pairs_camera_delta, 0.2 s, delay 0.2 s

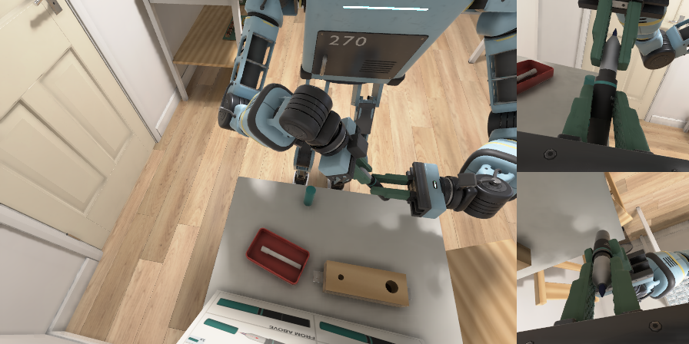R 224 3 537, 69 49 53, 30 -86 40, 17. L 261 28 562, -98 -11 18, 19 -84 51, 22. Base. Camera 614, -6 -53 -85

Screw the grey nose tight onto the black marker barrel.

R: rotation rx=-2.3 ry=-1.6 rz=-1.4 grip=+12 | L: position x=+0 y=-1 z=+0 rotation rx=+0.0 ry=-0.1 rz=+0.2 grip=-22
